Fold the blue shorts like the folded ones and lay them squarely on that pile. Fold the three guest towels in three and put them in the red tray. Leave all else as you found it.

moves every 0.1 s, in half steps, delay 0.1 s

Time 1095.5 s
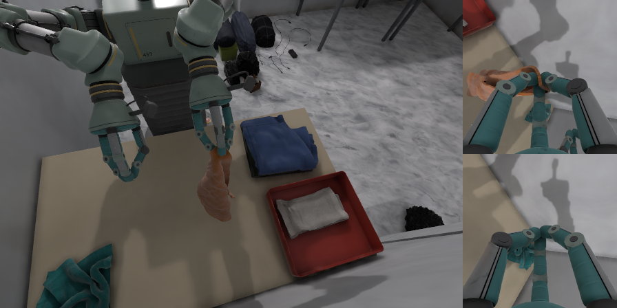C564 R451612292523552418426455450000t500493645i508503647m494504648e372579365 L499607306523553418514415449001t500509647i506494648m493495648e515563417

R500498504502500499500t500499500i496499498m503499498 L498496505
R498500505504502495500t500488502i506505500m492505500 L499496507503500501500e510510493
R498502508509504491500t500480501i518512500m479513500 L499494514505498502500e512510493
R495506512513506486500t500472501i523515500m476515500 L501494518509496504500e514510492
R495510516519508481500m480512500 L499492523512496505500e509506495
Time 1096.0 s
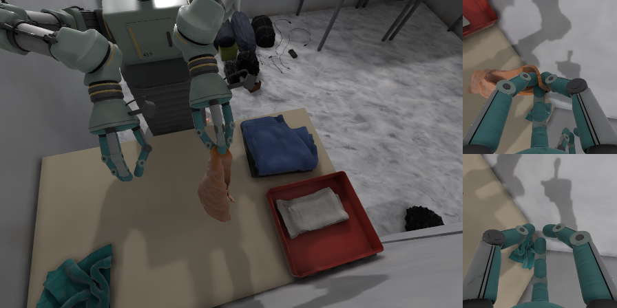C564 R451612293524554419424459450023t500479647i516509647m484510648e371579365 L499607307523555420515416447001t500509647i506494648m493495648e516564417

R494512519524510478500i511506500m489506499 L499492528513494507500e508506498
R493514520527512474500t500497500 L497492531515494506500e506506499
R493512520529512473500 L497492531515494506500e505504497
R495514521529512473500 L497490531516494505500
R495514521529512473500m500499500 L498490530517494507500
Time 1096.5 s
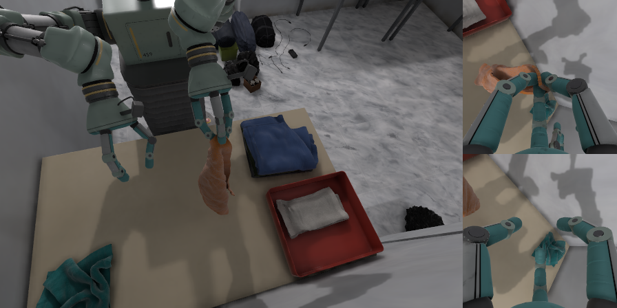C564 R450616297529564429414484451056t500463647i531518647m469519647e368582363 L498606313524564427521423440001t500509647i506494648m493495648e518564418

R495516521529512473500 L497490529517494507500
R493514520529512470500t500501500 L497492529517494507500
R493516520530512472500 L497492529517494507500
R495514521529512473500 L497492529517494507500
R495514521529512473500 L499492528515494508500
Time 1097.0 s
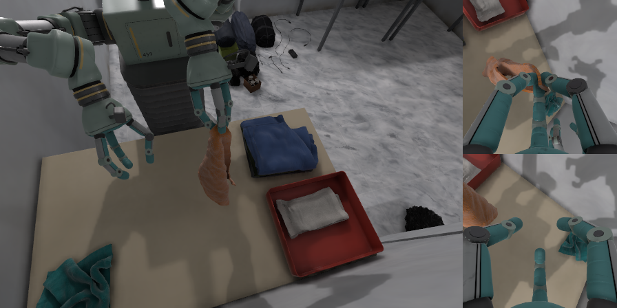C564 R449620301537572441410513459056t500464647i531518647m469518647e363587361 L498605319524574437528433431001t500509647i506494648m493495648e517563419

R498514522528510471500 L499492528515494508500
R496514523528510471500 L499492528515494506500
R496516523529512473500 L498492526516494505500
R495516521529512473500 L499494523517494507500e496508484
R497516520529512473500 L499496523517494507500e498512480
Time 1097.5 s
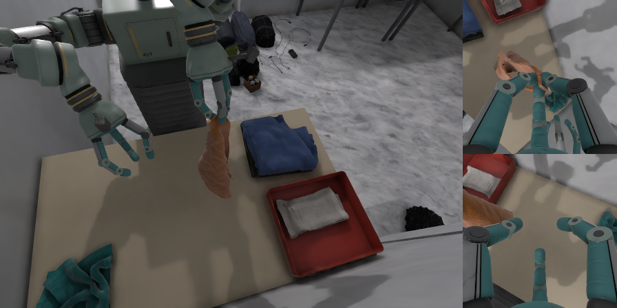C564 R449624306548574453412540474056t500464647i531518647m469518647e357594359 L498604325523582448534443425001t500509647i506494648m493495648e515562419

R497516520529512473500 L501496522517494507500
R497516520529512473500 L501496522517494507500
R496514523529512473500 L500496521515494506500
R496516523528512476500 L498496522515494506500
R496516523530512479500 L500496521511494503500
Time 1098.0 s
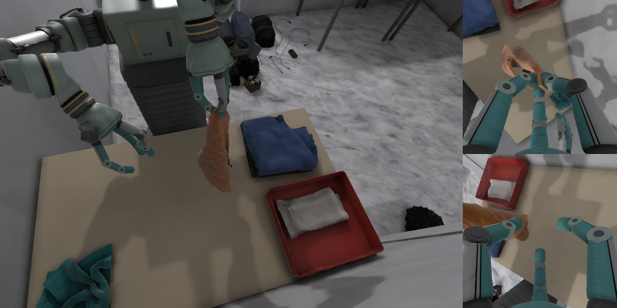C564 R449628310560572464422562493056t500464647i531518647m469518647e351602357 L498604329520589460540455420001t500508647i506494648m493495648e514563417

R498516522529514482500 L500496521511494503500
R500516521530514484500 L502498520508494502500
R501514522530514484500 L501498518508492502500e493506488
R501516522530514484500 L501496518508492502500e497510486
R500514521528514485500 L501496518508492502500e499510485
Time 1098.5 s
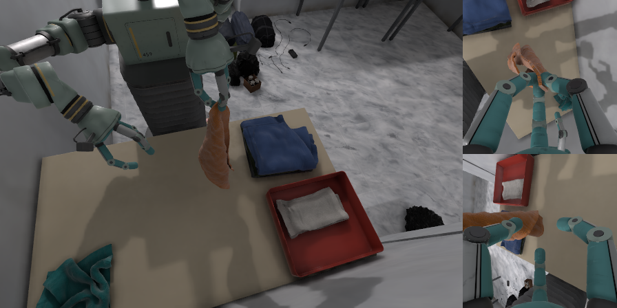C564 R448632315567570474432571516056t500464647i531518647m469518647e347609356 L497604333520593468545462419001t500508647i506494648m493495648e512562417

R499510514519510489500 L500498513
R500502509 L500498509503498501500
hold
hold
hold
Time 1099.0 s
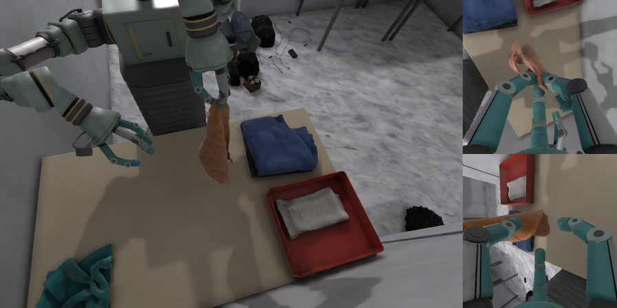C564 R448634317569568477437573528056t500464647i531518647m469518647e345612356 L497604335520594472548465419001t500508647i506494648m493494648e512563416

hold
hold
hold
R501504511511504494500 L500498509503498501500
R501510518521510489500 L500498513505496502500
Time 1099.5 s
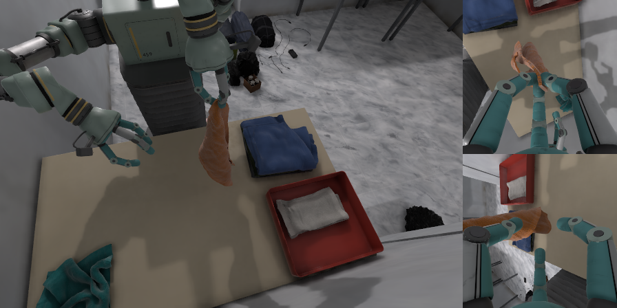C564 R448634317569568478437573528056t500464647i531518647m469518647e345612356 L497604335520594472548465419001t500508647i506494648m493494648e512563416

R500514521528514485500 L501498518508494502500
R500514521530514484500 L501498518510492501500
R501516522530514484500 L501498518510492501500
R502516524530514484500 L501498518510492501500
R502516524530514484500 L502496517508492502500
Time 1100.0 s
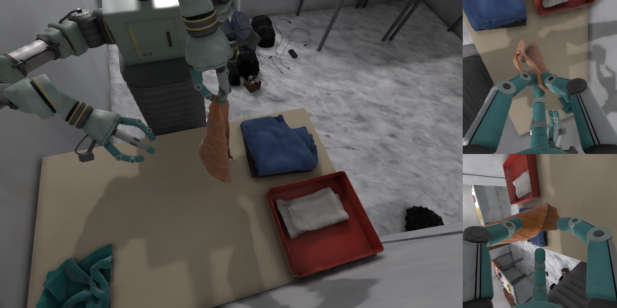C564 R448637321575565484448571547056t500464647i531518647m469518647e342618356 L497604338520595478552471420001t500508647i506494648m493494648e510563416

R503516523530514484500 L501496518508494502500
R503516523530514484500 L502498517508494502500e499510485
R503514523530514484500 L501498515508494502500e499512482
R503516523531514485500 L501498515508492502500e497512481
R505516522531514485500 L501498515508492502500
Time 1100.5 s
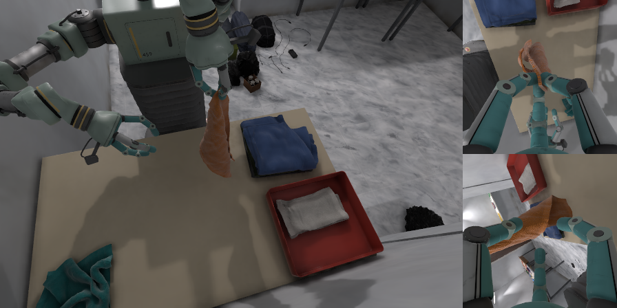C564 R449642326582557490465562570056t500464647i531518647m469518647e338625356 L497604341520597486557477421001t500508647i506494648m493494648e510563414

R503516523530514484500 L500498516510492501500
R503516523530514484500 L501498515510492501500
R504514525528514485500 L500498513510494501500e493510483
R506514524528514485500 L500498513508494502500e498512483
R506516524530514484500 L502498512508494502500
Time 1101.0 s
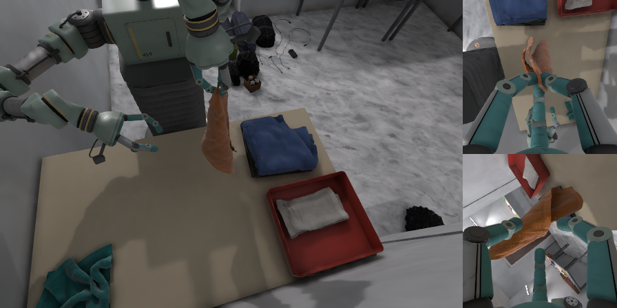C564 R450645330587549493481547586056t500464647i531518647m469518647e335632358 L497604344519598495561484423001t500508647i506494648m493494648e508564413

R506516524530514484500 L502498512508492502500
R506516524530514484500e486522508 L502498512508492502500
R506516524530514484500e486522508 L502498512508492502500
R506516524530514484500e492524507 L502498512508492502500
R507516526530514484500 L501498511508494502500
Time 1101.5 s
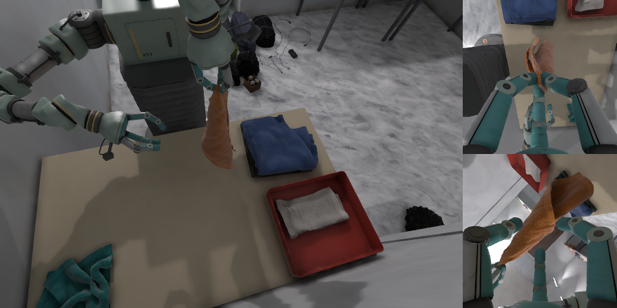C564 R451649335592539493496527596056t500464647i531518647m469518647e331637360 L497604346517599502566490426001t500508647i506494648m493494648e506565411

R507514526528514485500 L503498510510494501500
R506514524528514485500 L502500508508494502500
R507512521525512487500 L502500508508494502500
R508510519522510490500 L502498508505494502500
R506506515515508494500 L502498508505496502500
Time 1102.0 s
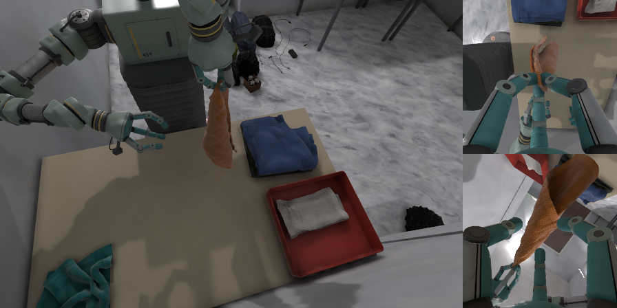C564 R452653339595529491508506599056t500464647i531518647m469518647e329643362 L497604347515598509570496428001t500508647i506494648m493494648e504565409

R504504511509506495500
hold
R503498505502500499500
hold
hold
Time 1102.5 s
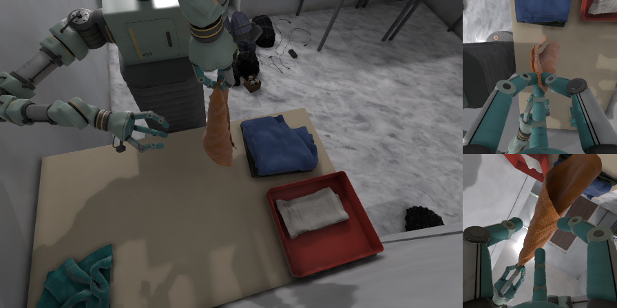C564 R453654341596527489511500599056t500464647i531518647m469518647e328645362 L497603348515598511571498429001t500508647i506494648m493494648e502566408

hold
hold
R502498504
L503500505
hold
